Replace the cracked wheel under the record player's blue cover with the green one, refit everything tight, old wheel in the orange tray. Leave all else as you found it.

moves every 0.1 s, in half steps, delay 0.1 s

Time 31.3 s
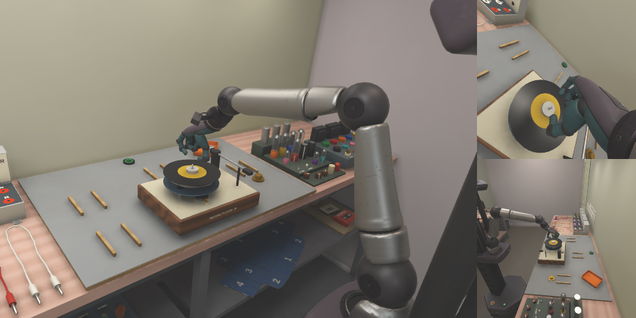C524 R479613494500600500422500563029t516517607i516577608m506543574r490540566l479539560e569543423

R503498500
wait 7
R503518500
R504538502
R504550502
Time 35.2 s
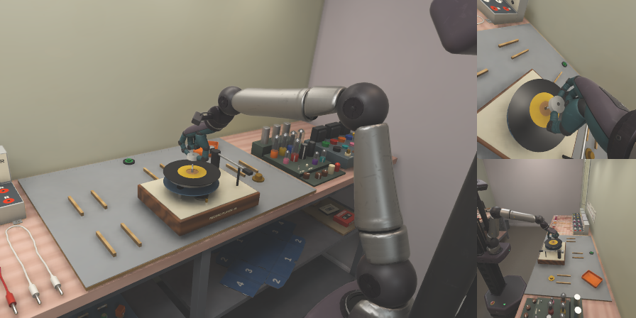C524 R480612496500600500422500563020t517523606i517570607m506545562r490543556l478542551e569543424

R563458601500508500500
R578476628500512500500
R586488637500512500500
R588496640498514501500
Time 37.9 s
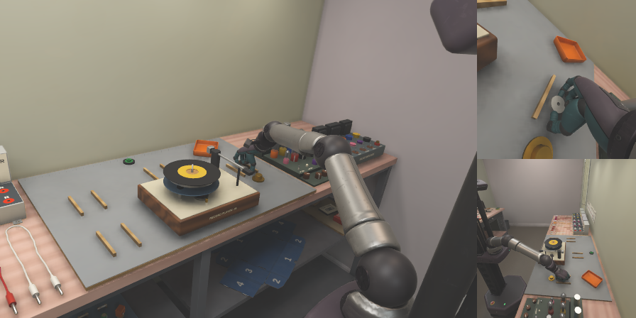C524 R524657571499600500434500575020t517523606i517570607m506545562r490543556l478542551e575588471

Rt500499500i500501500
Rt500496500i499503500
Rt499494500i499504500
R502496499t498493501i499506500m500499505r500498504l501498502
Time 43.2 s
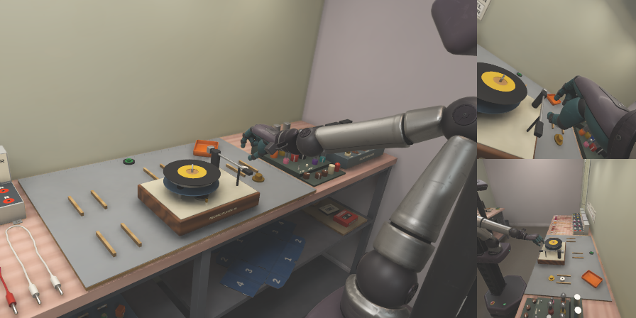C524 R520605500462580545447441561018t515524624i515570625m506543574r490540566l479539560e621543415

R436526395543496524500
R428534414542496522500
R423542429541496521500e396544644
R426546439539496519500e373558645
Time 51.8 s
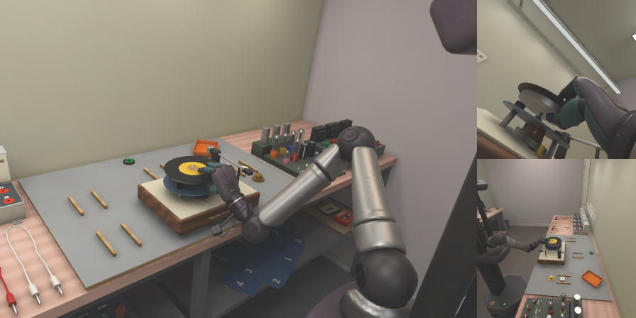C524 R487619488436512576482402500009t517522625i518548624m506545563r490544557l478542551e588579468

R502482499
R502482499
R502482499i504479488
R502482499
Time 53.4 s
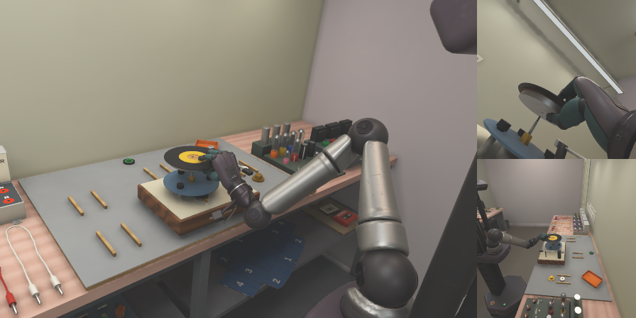C524 R486610488436515575481402503009t516522625i517548624m506545563r490544557l478542551e593572463

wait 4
Rt500539486
Ri504480489
hold
R503496497
R515480493
R535464486500502500500t500539485
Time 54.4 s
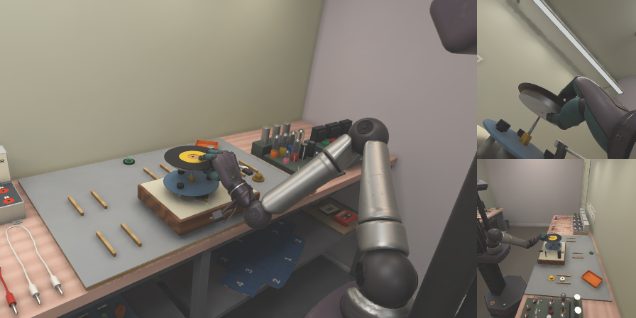C524 R487610488436515575481402503009t516522625i517548624m506545563r490544557l478542551e593571463

R568462482
R600474482e578458453
R622490484
R633496485
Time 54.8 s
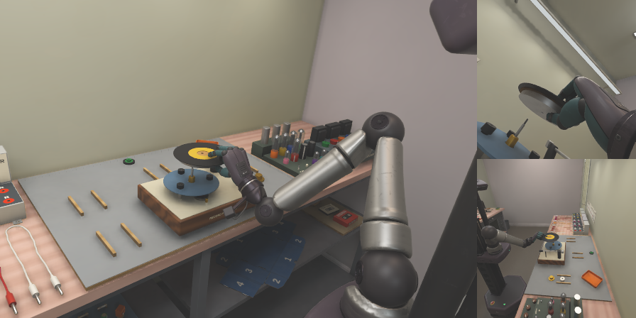C524 R496605486436516576480402504009t516522625i517548624m506545563r490544557l478542551e601564457

R635498494503502503500
R636498507501504502500
R631500526500508503500
R628500541501510502500e570482431
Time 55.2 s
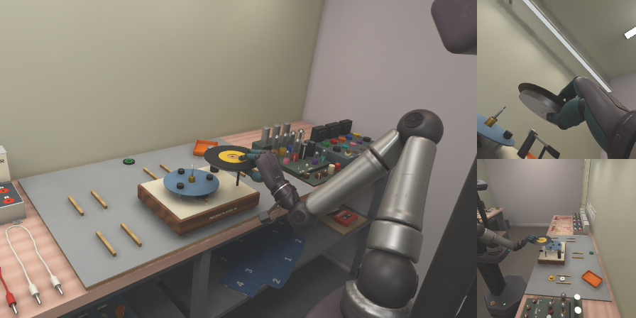C524 R518605485437515576481402503009t516522625i517548624m506545563r490544557l478542551e617558445

R621500558501512502500i504481490e562492443
R617500569501514502500
R612500575501516502500t500539485
R608502579501516502500
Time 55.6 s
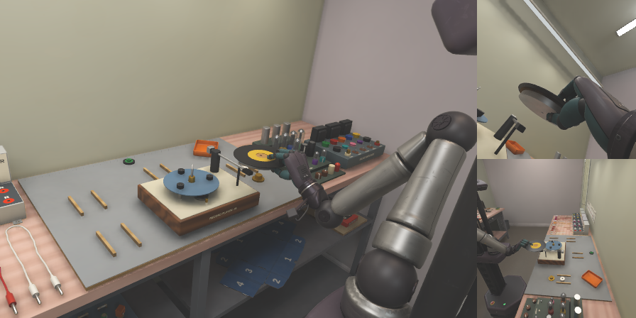C524 R540605494442515580481402505009t516522625i517548624m506545563r490544557l478542551e627555434

R605510579501516502500
R602520579501514502500e541528502
R588544565501512502500e546548524
R569564552501510502500e546566542
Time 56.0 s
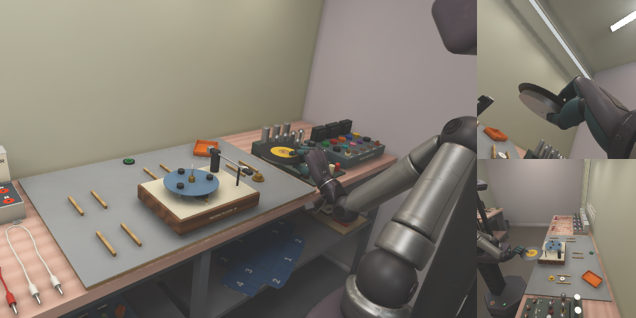C524 R558607508449515585482402506009t516523625i517548624m506545563r490544557l478542551e633557431

R544586531t500539485e542582559
R527598519501504502500
R515604508
R508606504503500503500
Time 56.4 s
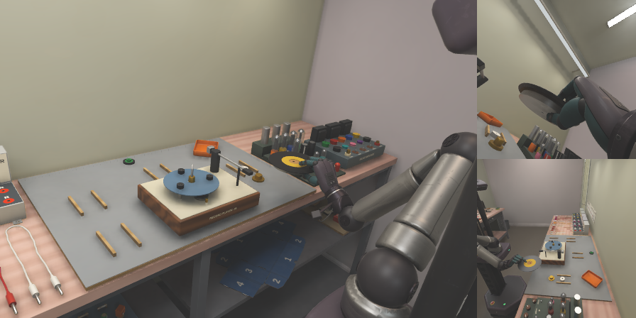C524 R568621516453515587483402507009t516523625i517548624m506545563r490544557l478542551e641569440

R506602501
R504596502
R503576500503500500500
R502554499
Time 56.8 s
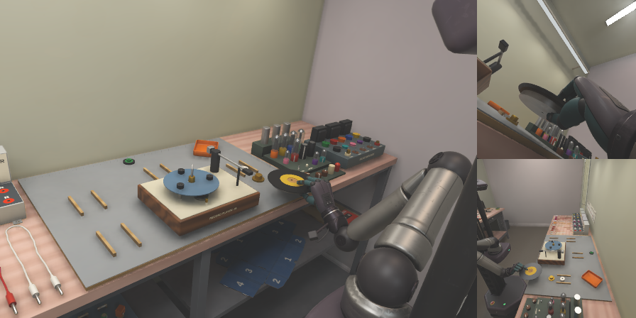C524 R569639517453513587484402506009t516522625i517548624m506545563r490544557l478542551e644586450

R500536497e506540513
R500526497i504481491
R500524497
R500522497i504481490
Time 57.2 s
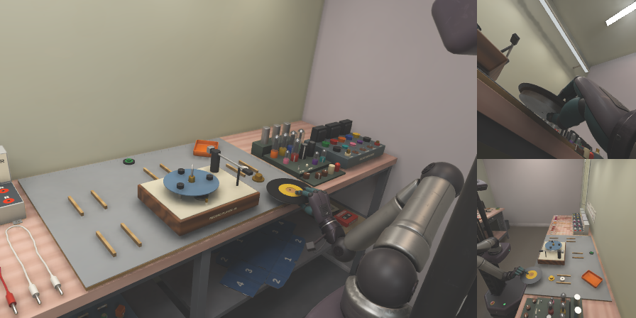C524 R569647517453513587484402506009t516523625i517548624m506545563r490544557l478542551e644594454

R500514497
R500506497
hold
hold
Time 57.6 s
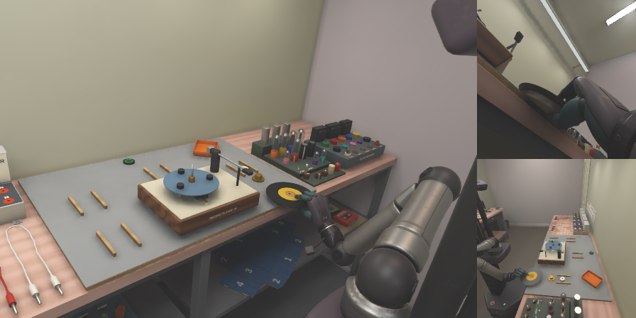C524 R570651517453513587484402506009t516523625i517548624m506545563r490544557l478542551e644597455

R499496498496502498500
R497496500489502493500
R497496500485502492500
R498498501484502490500
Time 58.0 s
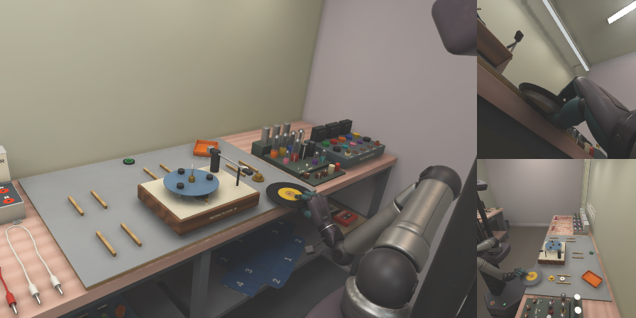C524 R569651517454516587482402508009t516523625i517549624m506545563r490544557l478542551e644595455

R498500501481502490500t500538485
R500500500483502488500t499529490i503483492
R499498498485502492500t500509498i501492497
R500498497489502493500t501497500i500498499
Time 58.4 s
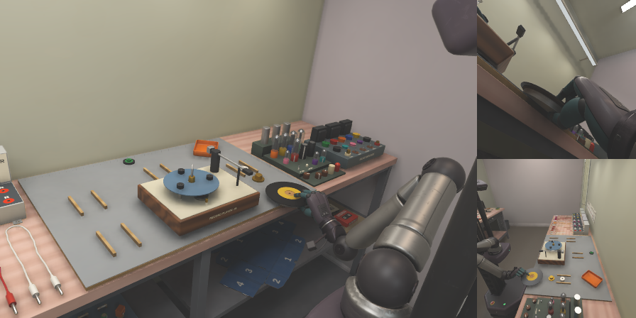C524 R569651518456527586477404518008t515526624i517553626m506545563r490544556l478542551e643589453

Rt501494501i500499499
R500498497t500494500i500502499
Rt500488499i499521499m500499505r500498503l501498502
Rt499490499i498524498m500499504r500497504l500499503
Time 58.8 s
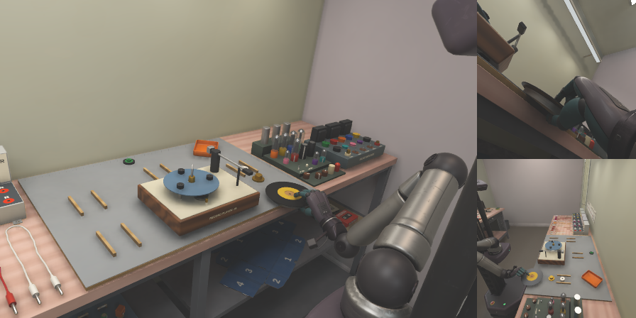C524 R569651518457532585475406522016t516519625i516555625m506545563r490543556l478542551e642586452

Rt499496500i499516500m500499507r500498506l500498506
Rt500506500i500503500m500500506l500499504
Rt500508500i500498501m500500506l500500502
R501498494t500506500r500500502l500500502
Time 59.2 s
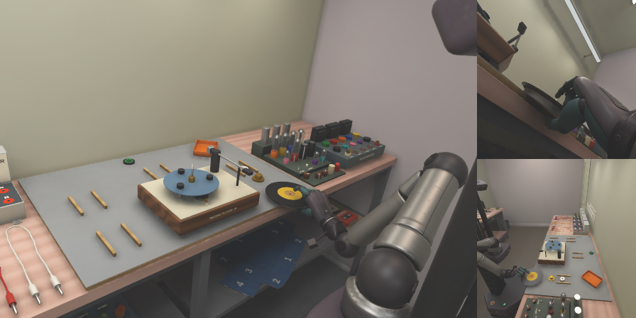C524 R569651518457532585475406523032t515513624i515576625m506544570r490541562l478540556e642585451

R512498477r500500502
R524498454r500500502
R534498438499500498500t500501500r500500502l501500501e527486467
R538496430l501500501
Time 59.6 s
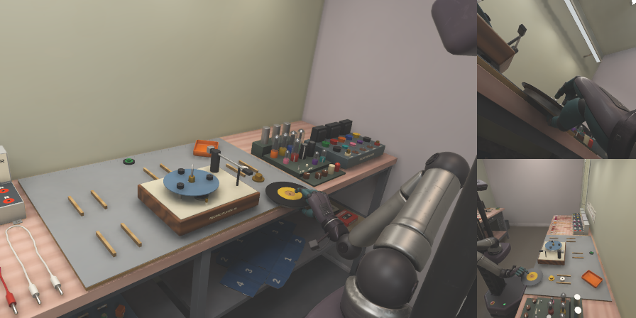C524 R571651515457532585474406523025t515519624i515574625m506544574r490541564l478540558e643584450

R538490430495500497500
R534478435491502495500
R524452451482502491500
R514436470477502488500
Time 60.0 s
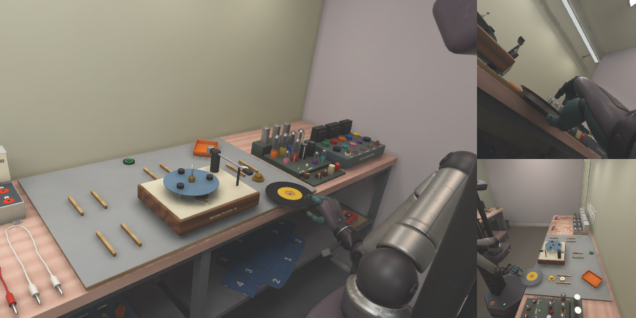C524 R578650503458535584473407526025t515519624i515574625m506544574r490541566l479539559e647579443

R506446485481502490500
R501470492
hold
hold
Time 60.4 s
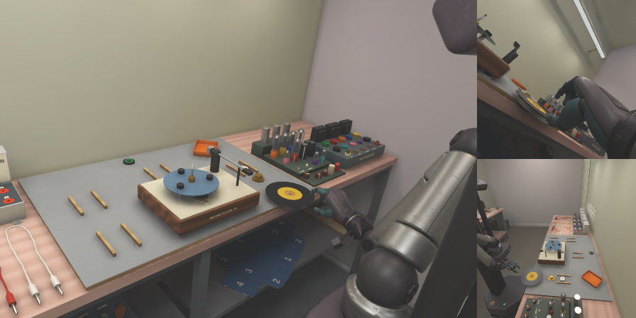C524 R580642499462546580468412536025t515519624i515574625m506544574r490541566l479539559e640561431

hold
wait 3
R497500500
hold
hold
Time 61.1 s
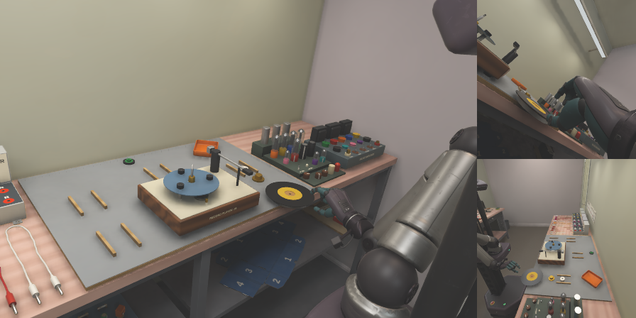C524 R579642499462547580468412536025t515519624i515574625m506544574r490541566l479539559e639561431

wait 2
Rt500499500i500501500m500500501
Rt500493502i501509502m499501512
Rt500481501i502520501m498510532
Rt500474499i505523499m498539546
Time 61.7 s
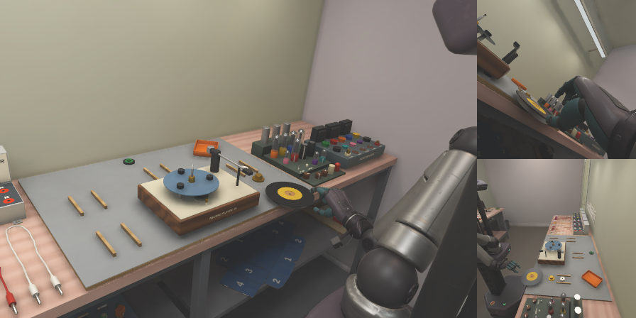C524 R579642499462547580468412536032t515515625i515581627m506543582r490541566l479539559e639561431

Rt500477497i508521497m498560536
Rm502545516
Rm503526502
hold
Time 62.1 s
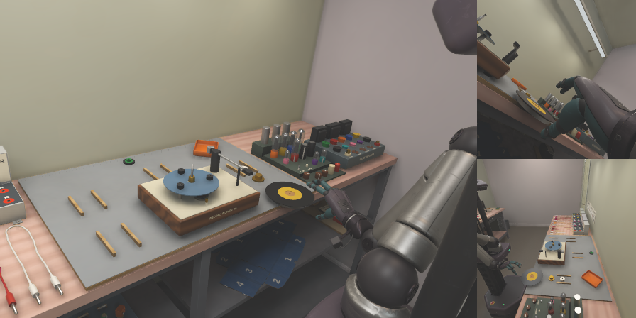C524 R579642499462547580468412536096t515489623i523605624m505599625r490541566l479539559e639561431

Rt500499500
Rm500502500
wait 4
Re484492508
Re457482523
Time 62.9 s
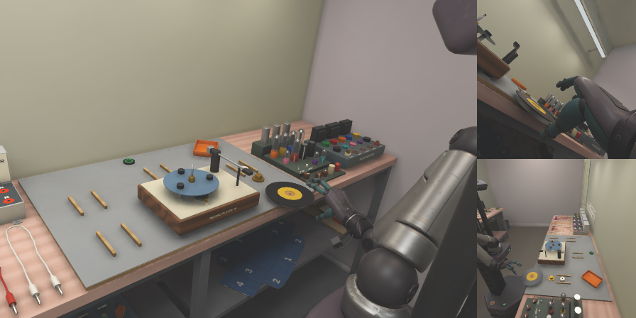C524 R579642499462547580468412536096t515488623i524606624m507606625r490541566l479539559e639561431

Re432474534
Re420474538
Re417478538
Re419482537
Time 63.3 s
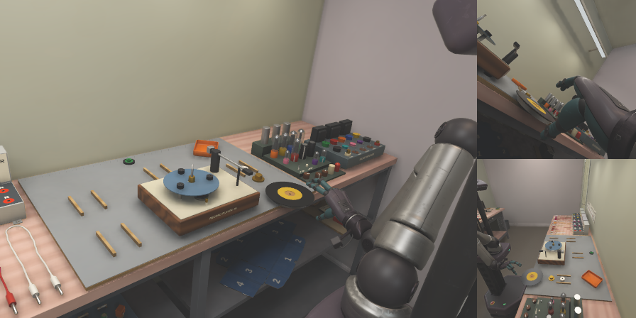C524 R579642499462547580468412536096t515488623i524606624m507606625r490541566l479539559e630558436

Re417486535
Re419490534
Re419494531
Re419498531
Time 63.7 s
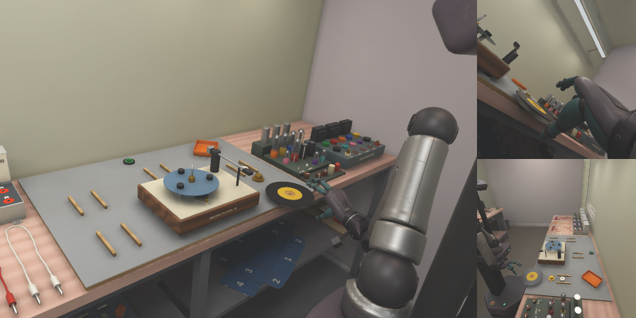C524 R579642499462547580468412536096t515488623i524606624m507606625r490541566l479539559e616555442

Re419502528
Re418506527
Re418510527
Re415514526
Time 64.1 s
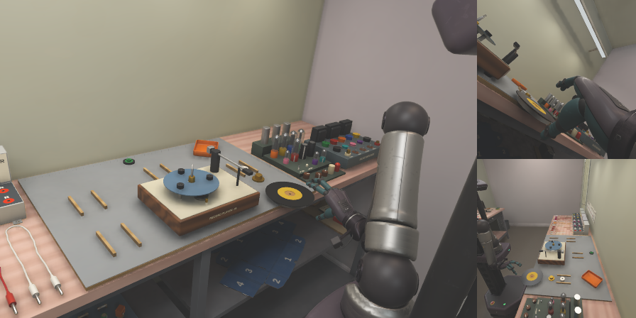C524 R579642499462547580468412536096t515488623i524606624m507606625r490541566l479539559e603555447

Re415518526
Re416522524
Re414526522
R494490499499500498500t500514502i500487502m500490500e426508502
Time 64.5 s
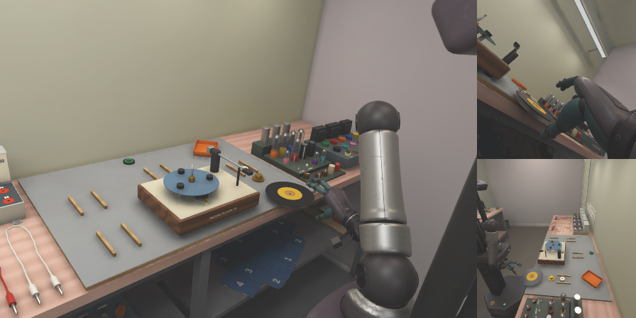C524 R579642499462547580468412536096t515488623i524606624m507606625r490541566l479539559e588558451

R477470501491496495500t500517502i500484502m500488500e446464451
R457446505481492493500i500487501m500489500
R438424507470488489500t500509500i500491500m500488500
R427412509463486487500t500509499i500491499m500488500
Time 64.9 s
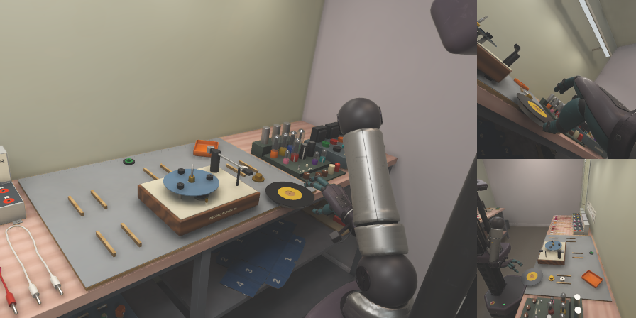C524 R576638500461551576465415539074t515503625i524591626m506595625r490541566l479539559e578554445

R417402510459486485500t500511499i500491499m500488499
R408398509455486483500t500510500i500490500m500488500
R398404509453492482500t500510500i500489500m500488500
R390416509454498479500t500503500i500498500m500498500
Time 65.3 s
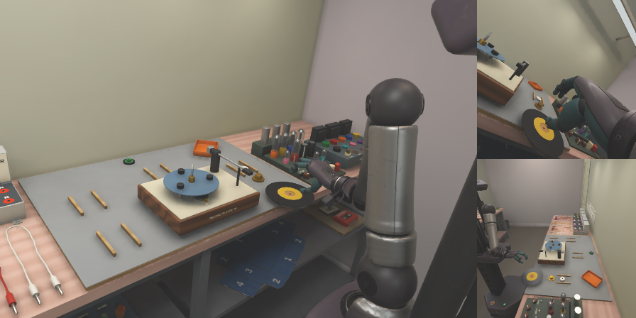C524 R561624501460570558455429554049t515515624i524579625m506580625r490541566l479539559e581536409

R390438509461506481500t500499500i500498500m500499500
R397458505467512483500t500503500i500497500m500497500
R409476503473516486500
R425486500478516490500t500506499m500497499
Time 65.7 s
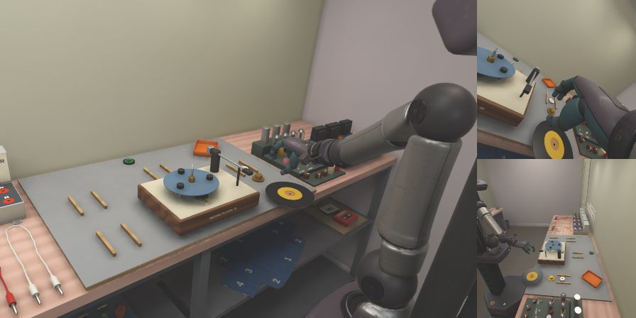C524 R543613501469587539448450570040t515519624i524573626m506574625r490541566l479539559e590534392

R440492500485514492500t501517496i499491498m500492497r500500498l500500498
R453496500488510495500t500501500i500499500m500499500r500499500l500500501
R460496499491508495500t500496501i500502500m500502501r500500501
R463496500489508496500r500500501
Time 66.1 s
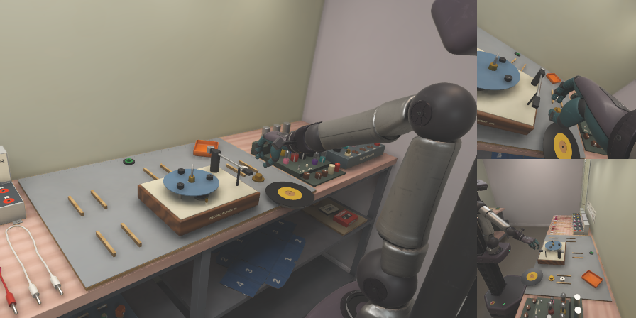C524 R532611501477592531451462579021t516531623i523566624m506567624r490540565l479539558e589534392

R460496499491508495500
R462498501491510495500
R467504501491508495500e456504503
R473502502491508495500e444504492
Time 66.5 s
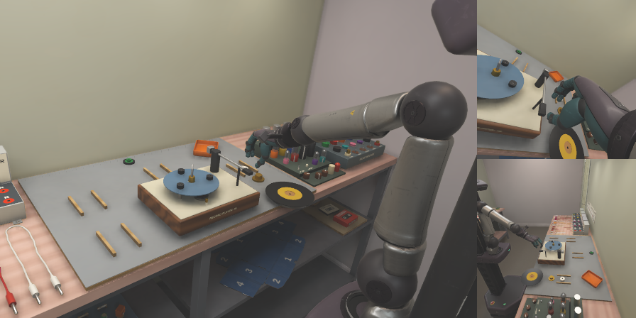C524 R525611501481595526454468583033t515523624i523571625m506571625r490540566l479539560e586534394

R475496498492506496500e438506484
R472492497493506495500
R475492498495506497500
R476496499495506497500
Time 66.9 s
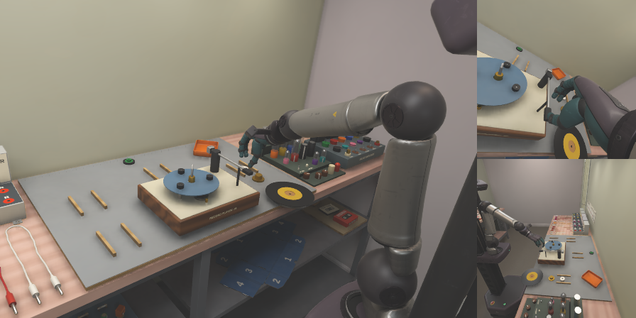C524 R520611501485596522457473586033t515523624i523571625m506571625r490540566l479539560e576535393

R476498499493506498500
R476498499492506496500e448514491
R474498501492506496500e444516489
R469498500492506496500e434522487
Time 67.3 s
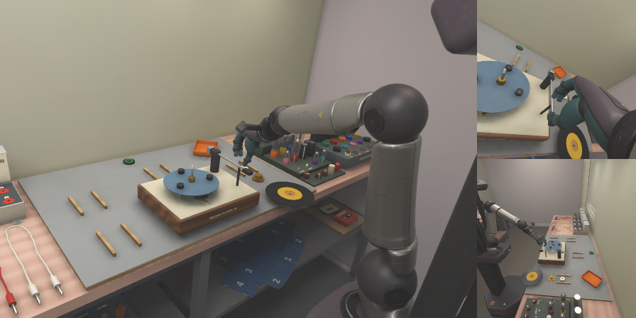C524 R516611500487597519459478589033t515523624i523571625m506571625r490540566l479539560e569537391

R452498501486510493500e398540484
R430496501481514490500e347572476
R416496500478518487500e312608477
R415496498480518488500e308636486
